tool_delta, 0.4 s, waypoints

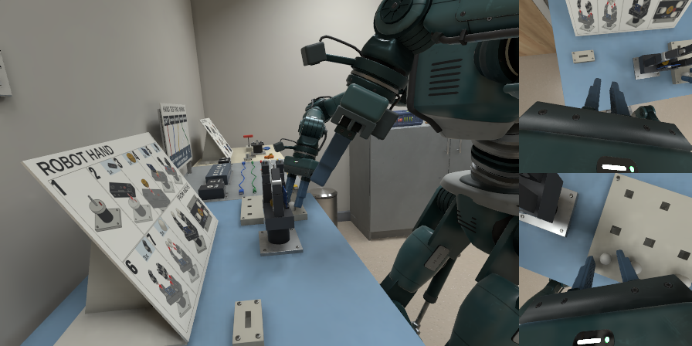R 71 257 747, -33 92 -23, -57 0 82, 40. L 80 96 387, -48 86 16, 30 0 95, 18. Base. Camera 301, -2 22 97, 100 8 0

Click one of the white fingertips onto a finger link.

R498500508500500500500 B500500500
